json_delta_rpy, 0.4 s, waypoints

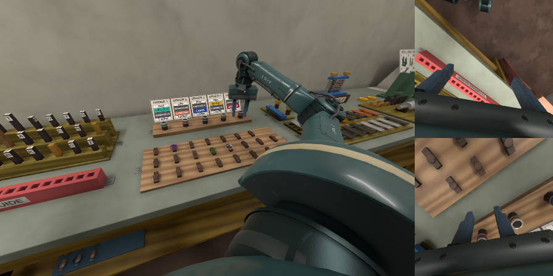R 371 -586 65, 1 -1 -100, 78 63 0, 38. L 427 196 207, 0 0 -100, 0 100 0, 110. Base. Head -48 35. Camera 89 -65 333, 55 -60 -57, -74 -67 0

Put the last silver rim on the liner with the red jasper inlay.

{"right": {"position": {"x": -60.8, "y": 146.9, "z": -20.1}, "rotation": {"roll": 0.4, "pitch": 0.3, "yaw": 0.0}}, "left": {"rotation": {"roll": 0.0, "pitch": -0.1, "yaw": 0.0}}, "base": {"forward": 0.1, "left": 0.1, "turn_left": 0.0}}
